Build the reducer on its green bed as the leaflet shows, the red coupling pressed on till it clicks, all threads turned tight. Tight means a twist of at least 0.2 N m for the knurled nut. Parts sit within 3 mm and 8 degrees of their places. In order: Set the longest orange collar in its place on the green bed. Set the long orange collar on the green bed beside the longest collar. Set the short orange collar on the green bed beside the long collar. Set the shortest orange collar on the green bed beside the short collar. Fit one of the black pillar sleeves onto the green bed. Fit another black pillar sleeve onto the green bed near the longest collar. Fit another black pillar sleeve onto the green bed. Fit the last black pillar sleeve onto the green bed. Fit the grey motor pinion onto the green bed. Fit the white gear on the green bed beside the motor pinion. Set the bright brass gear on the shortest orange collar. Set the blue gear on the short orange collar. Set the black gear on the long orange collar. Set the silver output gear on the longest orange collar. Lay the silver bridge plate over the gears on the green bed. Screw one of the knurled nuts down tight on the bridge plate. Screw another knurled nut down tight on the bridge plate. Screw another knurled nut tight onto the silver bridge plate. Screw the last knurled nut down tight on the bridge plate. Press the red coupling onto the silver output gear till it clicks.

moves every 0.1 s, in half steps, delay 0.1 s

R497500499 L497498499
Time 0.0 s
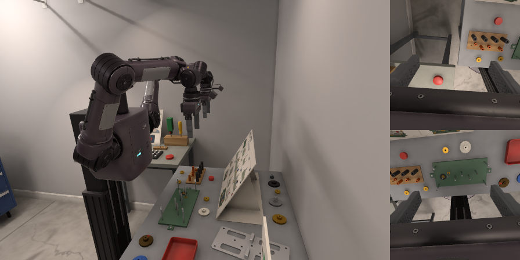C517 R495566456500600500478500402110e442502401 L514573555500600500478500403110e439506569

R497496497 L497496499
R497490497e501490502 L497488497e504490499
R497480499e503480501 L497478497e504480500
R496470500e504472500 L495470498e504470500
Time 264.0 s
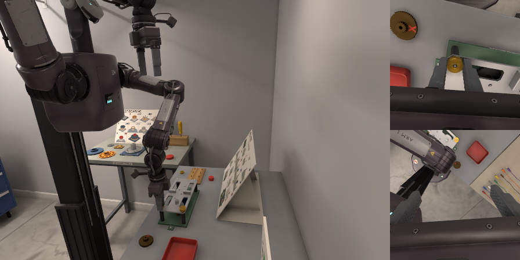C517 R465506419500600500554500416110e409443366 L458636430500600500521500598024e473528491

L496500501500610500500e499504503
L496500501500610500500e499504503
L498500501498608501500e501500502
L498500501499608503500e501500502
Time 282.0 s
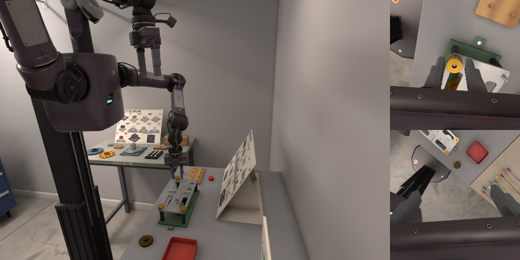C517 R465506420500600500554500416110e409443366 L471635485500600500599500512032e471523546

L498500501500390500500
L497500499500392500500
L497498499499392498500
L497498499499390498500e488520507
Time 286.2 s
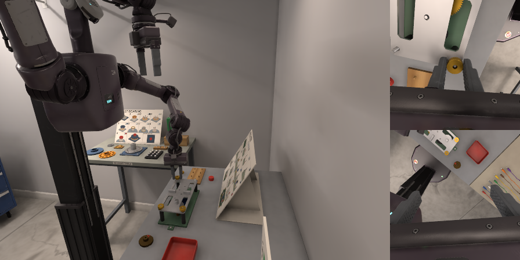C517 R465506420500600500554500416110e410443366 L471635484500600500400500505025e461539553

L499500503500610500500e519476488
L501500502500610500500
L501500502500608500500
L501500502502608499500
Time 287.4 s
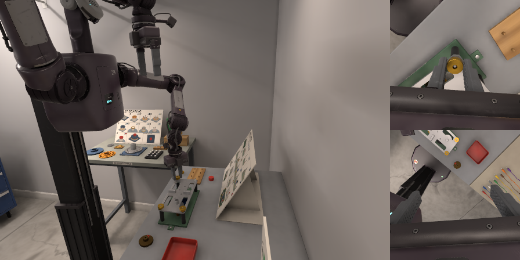C517 R465506420500600500554500416110e410443366 L471635485500600500589500545025e471524546

L500500500500608500500e513476484
L499500498500610500500e506490493
L499500498498610501500e500500500
L499500498498604501510
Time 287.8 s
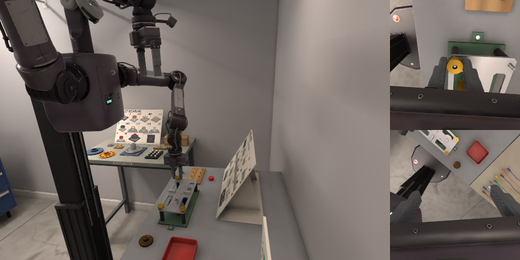C517 R465506420500600500554500416110e410443366 L471635485500600500593500464025e473520543

L499500498500582500507
L499500498500554500500
L498500501500510500500
L498498501500466500500
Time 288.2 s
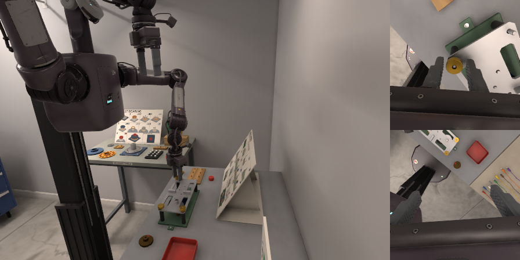C517 R465506420500600500554500416110e409443366 L471636485500600500563500422032e474517541

L496498500500428500500
L496498501500402500500
L496500501500392500500
L498500501500392500500
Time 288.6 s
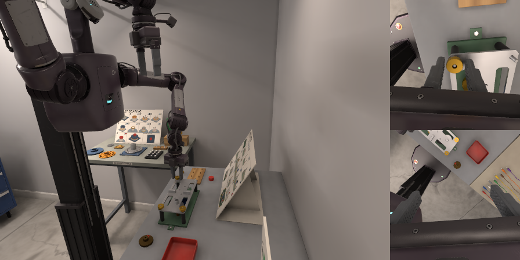C517 R465506420500600500554500416110e409443366 L471635485500600500596500471032e472521544

L497500499500392500500
L500500500502390499500
L498498501502390499500
L497498499499392498500
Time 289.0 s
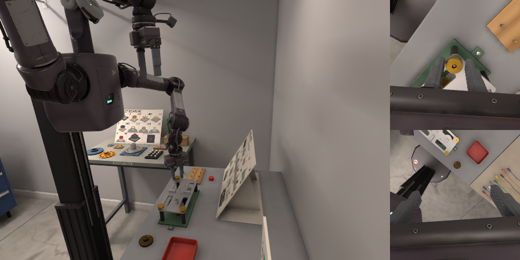C517 R465506420500600500554500416110e409443366 L471636485500600500591500542032e469528548

L497500499499392498500
L498500501500390500500
L497498499500390500500
L498498501502390499500e491516504
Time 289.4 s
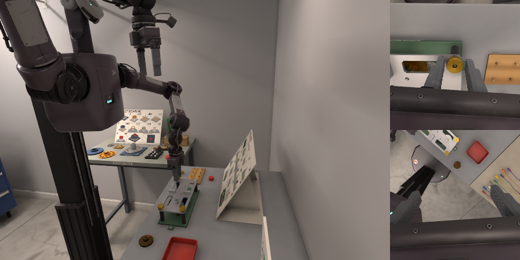C517 R465506420500600500554500416110e409443366 L471635485500600500520500598032e465534551

L498500501502392499500
L497500499500392500500
L498500501500390500500
L498498501500390500500
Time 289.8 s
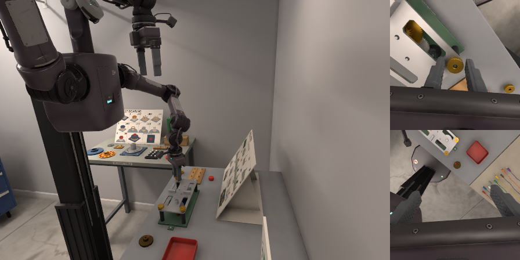C517 R465506420500600500554500416110e409443366 L471636485500600500441500580032e462538553

L497498499502392499500
L497500499502390499500
L497500499499390498500e490514502
L498498501499392498500
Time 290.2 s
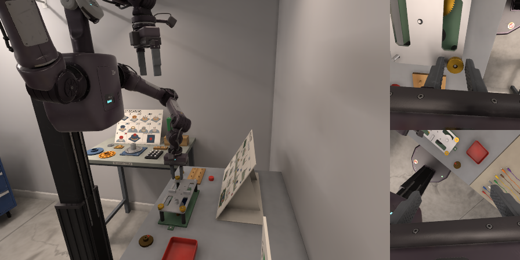C517 R465506420500600500554500416110e409443366 L471636485500600500402500520032e458543553

L498498501500392500500
L498500501500390500500e495508498
L497500499500390500500e501500497
L499498498500390500500e501502497
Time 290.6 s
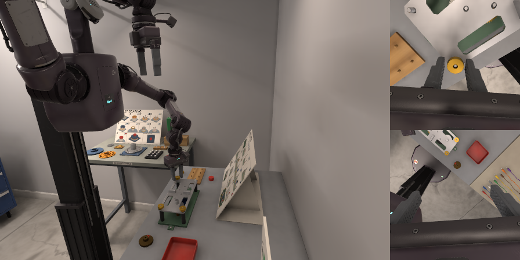C517 R465506420500600500554500416110e409443366 L471636485500600500426500433032e456546554

L497498499500390500500e503498497
L498498501500396500487
L498498501500418500500
L496500501500444500500
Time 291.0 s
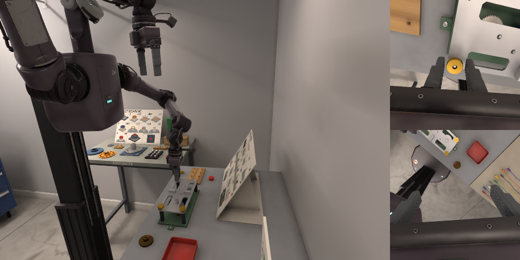C517 R465506420500600500554500416110e410443366 L471635485500600500496500400032e456546554

L497500499500470500500
hold
hold
hold
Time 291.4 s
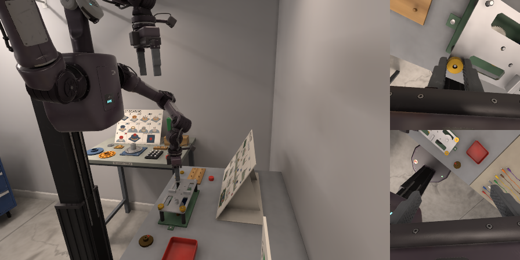C517 R465506420500600500554500416110e410443366 L471635485500600500515500401025e454548554

L500498500500500500493
L500498500502500499504
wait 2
L498498501500520500500
L498498501500546500500e510488498
L500498500500574500500
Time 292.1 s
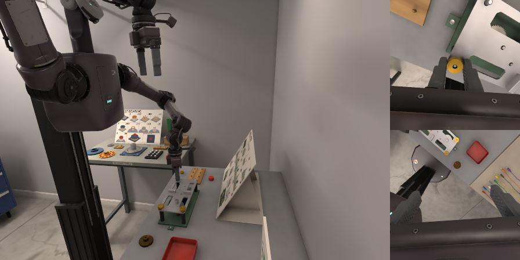C517 R465506420500600500554500416110e410443366 L471635485500600500510500400025e455547554

L500500500500596500500
L500500500500606500500
L500500500500610500500e518478497
L500500500500610500500
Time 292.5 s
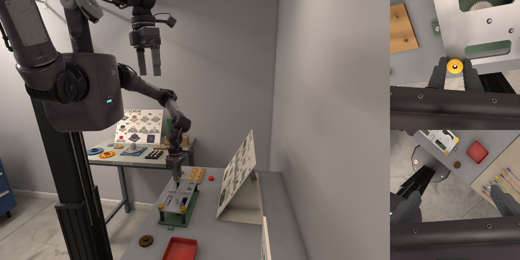C517 R464506420500600500554500416110e410443366 L471636485500600500446500416025e457544554

L500500500500610500500
L500500500500610500500
L500500500500610500500e519476494
L500500500498610501500
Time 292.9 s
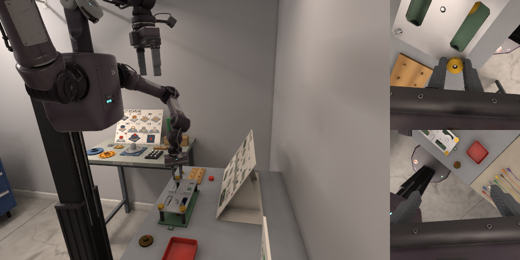C517 R465506420500600500554500416110e410443366 L471636485500600500401500485025e461540553

L500500500500610500500
L500500500500608500500
L500500500500608500500e518474491
L500500500500610500500
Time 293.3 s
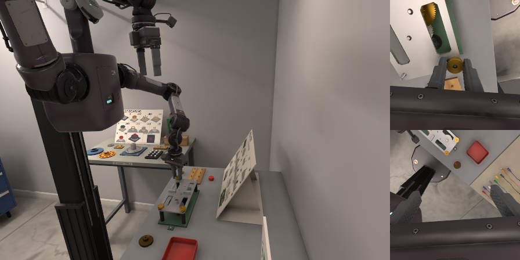C517 R465506420500600500554500416110e410443366 L471636485500600500422500563025e464535552

L500500500500610500500
L500500500500610500500
L500500500500610500500e518472486
L500500500500608500500
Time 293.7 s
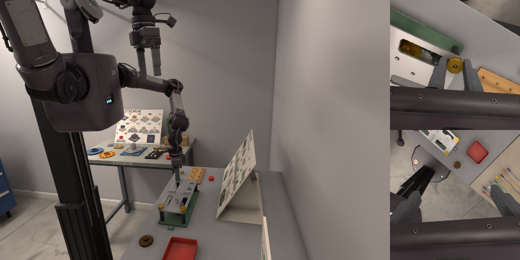C517 R465506420500600500554500416110e410443366 L471636485500600500485500599025e467530549

L500500500500608500500
L500500500500610500500
L500500500500610500500e517472478
L500500500500610500500
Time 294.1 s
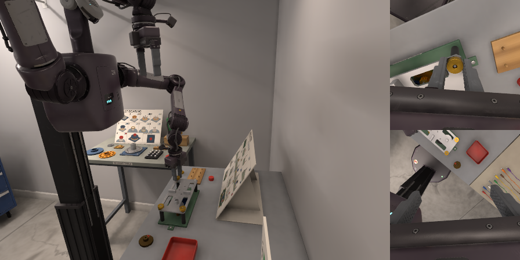C517 R465506420500600500554500416110e410443366 L471636485500600500571500571025e471524546

L500500500500610500500e508486488
L500500500500608500500e503494497
L500500500500608500500e502496499
L500500500500610500500e501498502
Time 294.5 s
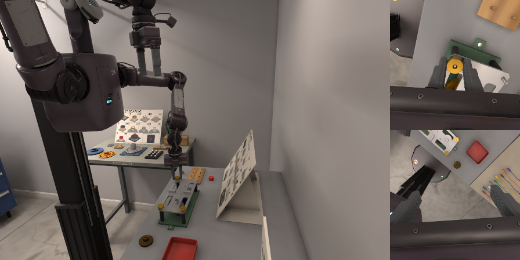C517 R465506420500600500554500416110e410443366 L471636485500600500600500495025e473520543

L500500500500606500510e501498502
L500500500501584502507
L500500500501554502500
L500500500500508500500
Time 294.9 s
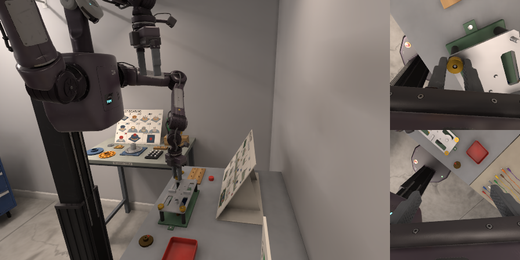C517 R465506420500600500554500416110e410443366 L471636485500600500569500428025e473519542

L498500501500466500500
L496498501500428500500
L496498500500402500500
L496500501500392500500
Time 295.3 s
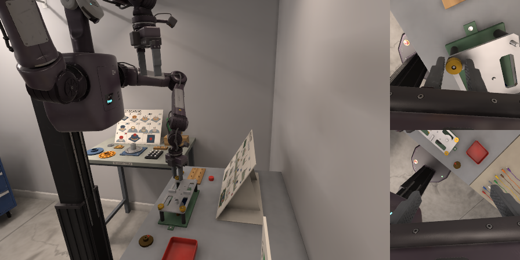C517 R465506420500600500554500416110e410443366 L471636485500600500577500436032e473521544

L496500501500392500500
L498498501500392500500
L499498498501390497500
L497500499502390499500
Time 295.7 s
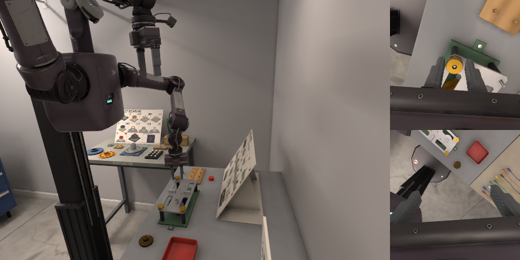C517 R465506420500600500554500416110e410443366 L471636485500600500599500512032e469527548

L497500499500392500500e489520509
L498500501499392498500
L498498501501390497500
L496498500500390500500
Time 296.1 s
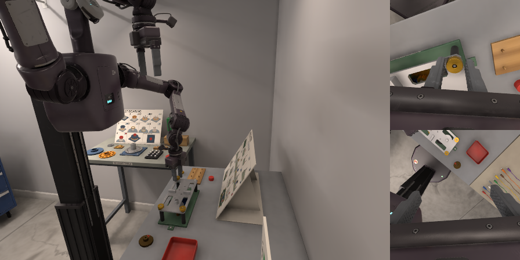C517 R465506420500600500554500416110e409443366 L471636485500600500549500587032e466533551

L497500499500392500500
L498500501500392500500
L500500500500390500500e489516504
L498500501500390500500
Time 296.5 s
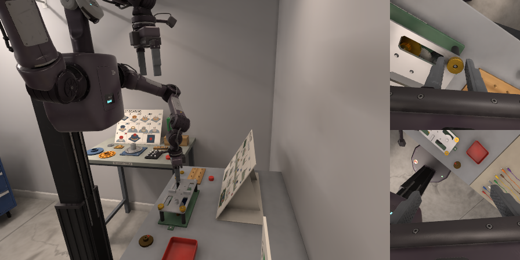C517 R465506420500600500554500416110e409443366 L471636485500600500469500595032e462538553

L497498499502392499500
L497498499502390499500
L497498499500390500500
L498500501500392500500
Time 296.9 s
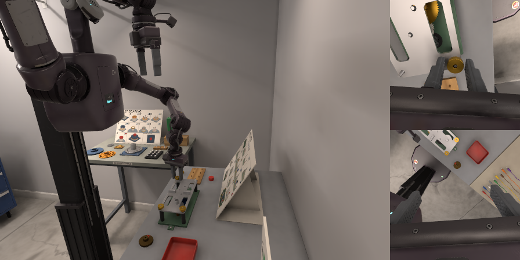C517 R465506420500600500554500416110e409443366 L471636485500600500408500540032e459542553

L498500501500392500500e489514500
L498498501502390499500
L500498500501390497500e499502498
L497500499499390498500
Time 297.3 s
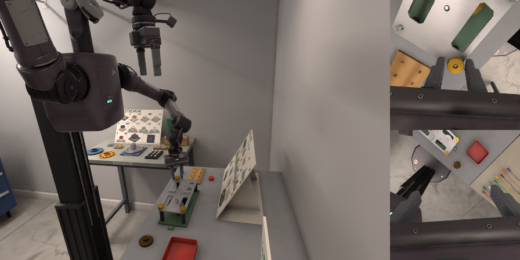C517 R465506420500600500554500416110e410443366 L471636485500600500409500459032e456546554

L497498499500390500500e502500499
L496500500500392500500e506496498
L500498500500396500487
L498498501500416500500
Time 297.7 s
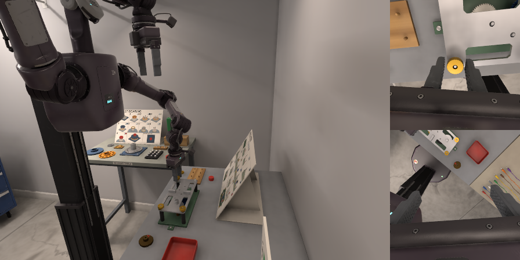C517 R465506420500600500554500416110e410443366 L471636485500600500469500405032e456546554

L498500501500442500500
L497500499500470500500
hold
hold
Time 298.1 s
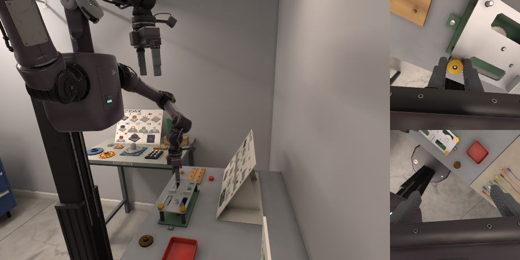C517 R465506420500600500554500416110e410443366 L471636485500600500515500401024e454548554

hold
L498498501500502500495
hold
hold
hold
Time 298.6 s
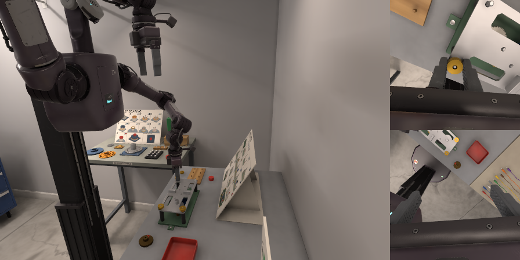C517 R465506420500600500554500416110e410443366 L471636485500600500515500401023e454548554

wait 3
L498498501500520500500
L498498501500544500500
L498498501500572500500e514484498
L498498501500596500500
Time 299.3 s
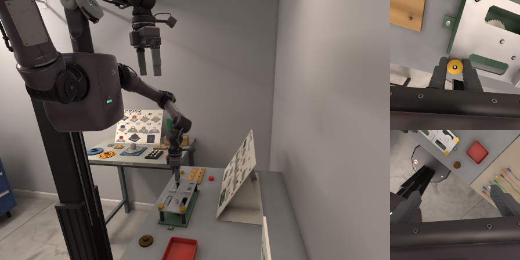C517 R465506420500600500554500416110e410443366 L471636485500600500499500400023e454547554

L496498501500608500500
L497498503500610500500
L497498503500610500500e518476497
L499498503500610500500
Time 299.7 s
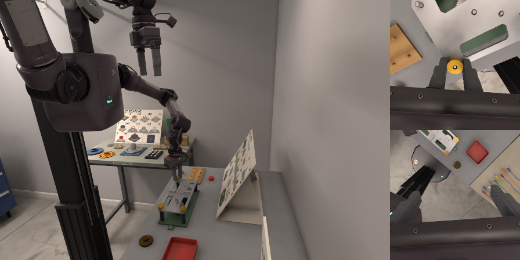C517 R465506420500600500554500416110e410443366 L471636485500600500422500437023e458544554

L499498503500610500500
L499498503500610500500
L499498503500608500500
L499498503501608502500e519476493
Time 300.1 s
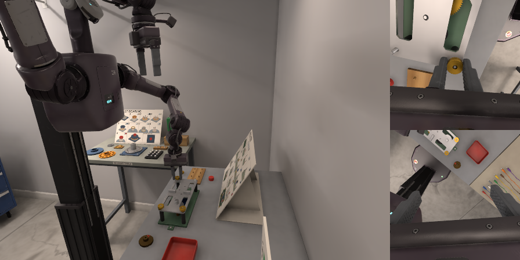C517 R465506420500600500554500416110e409443366 L471636484501600500400501506023e461539553

L499498503501610502500
L499498503500610500500
L499498503500610500500e519474488
L499498503500608500500
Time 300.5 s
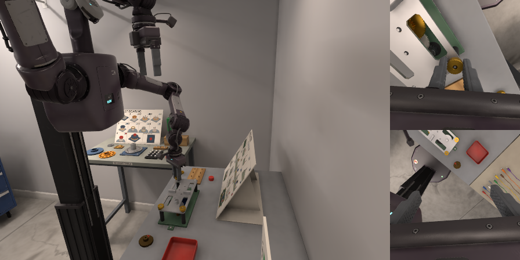C517 R465506420500600500554500416110e410443366 L471636485500600500437500578023e464535551

L501498502500610500500
L501498502500610500500
L501498502500610500500e519468484
L501498502500610500500
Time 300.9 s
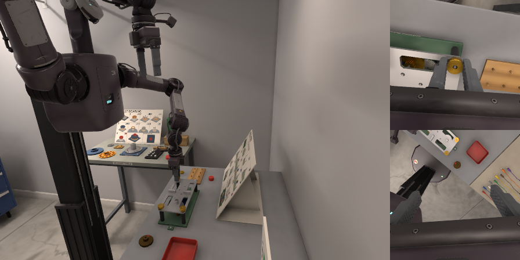C517 R465506420500600500554500416110e409443366 L471636485500600500526500597023e468529549

L501498502500608500500
L501498502500608500500
L500498500500610500500
L500498500500610500500
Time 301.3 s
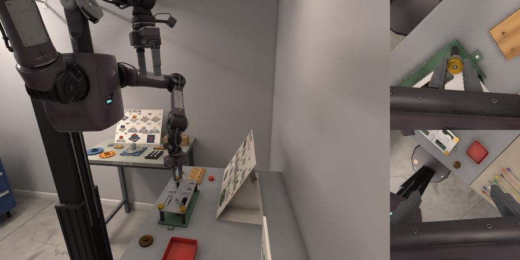C517 R465506420500600500554500416110e410443366 L471636485500600500584500555023e471523545

L500498500500610500500e507488486
L500498500500610500500e499502503
L500498500500608500500
L498498501500604500510
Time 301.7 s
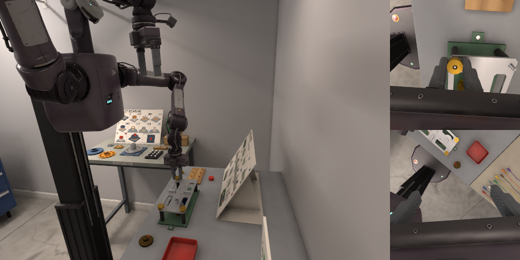C517 R465506420500600500554500416110e410443366 L471636485501600500593499464023e473520543

L498498501501584502509
L498498501501552502500
L498498501500498500500
L496500501500446500500
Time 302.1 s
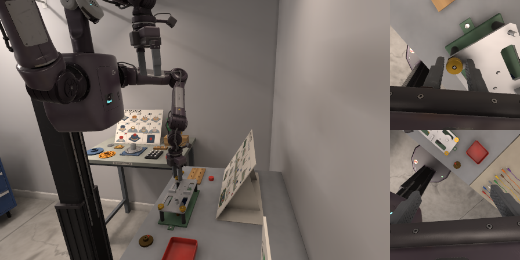C517 R465506420500600500554500416110e409443366 L471636485500600500565500424033e475516540

L496500501500412500500
L498500501499396498500
L498500501500392500500
L498498501502392499500
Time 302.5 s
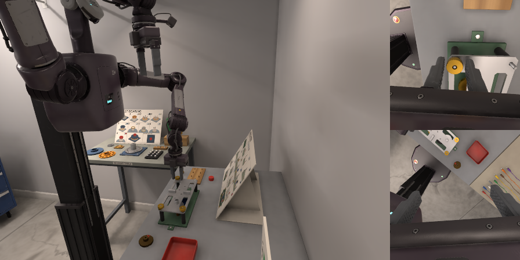C517 R465506420500600500554500416110e409443366 L471636485500600500598500481032e472521544

L497498499502392499500
L497500499500390500500
L498500501500390500500
L498498501499392498500
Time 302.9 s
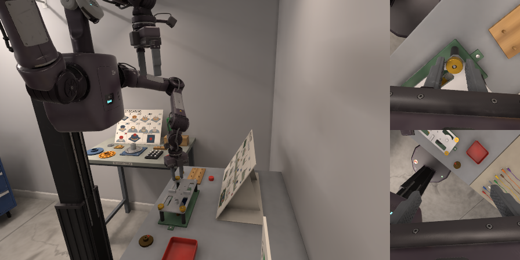C517 R465506420500600500554500416110e409443366 L471636485500600500586500552032e469528548

L497498499499392498500e488520507
L498500501502390499500
L497500499500390500500
L497500499500392500500
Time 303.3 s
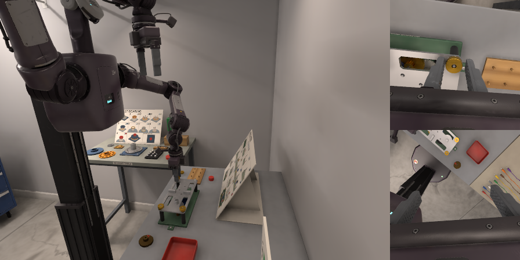C517 R465506420500600500554500416110e409443366 L471636485500600500509500600032e465533551

L498498501500390500500
L498498501502390499500
L497500499502392499500e490518502
L497500499500392500500
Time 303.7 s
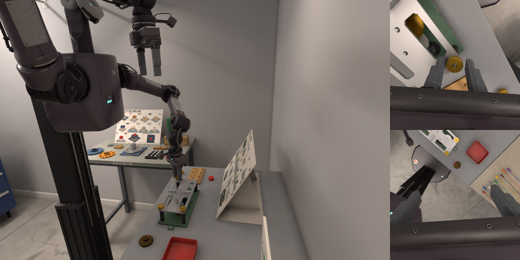C517 R465506420500600500554500416110e409443366 L471636485500600500432500573032e461539553

L498498501500390500500
L498498501500390500500
L497500499502392499500
L498500501502392499500e489516500
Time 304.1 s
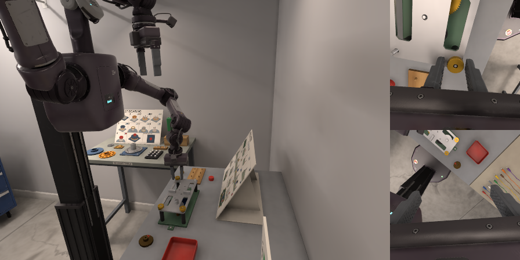C517 R465506420500600500554500416110e409443366 L471636485500600500400500499032e458543554

L497498499499390498500
L498498501499392498486
L497500499500404500500e497508497
L498500501500424500500e509492496
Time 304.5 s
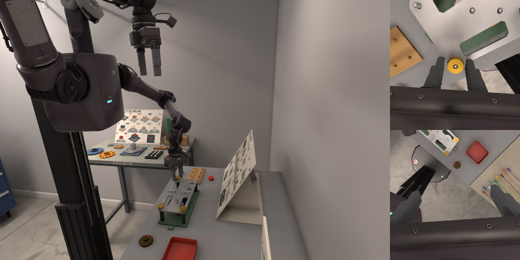C517 R465506420500600500554500416110e410443366 L471636485501600500426500433032e455547554

L500498500500456500500
hold
hold
hold
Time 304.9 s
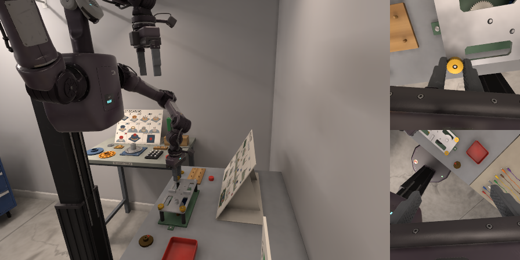C517 R465506420500600500554500416110e409443366 L471636485500600500455500411025e456546554

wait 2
L499498503500514500490
L499498503500532500500
L498498501500564500500
L498498501500594500500
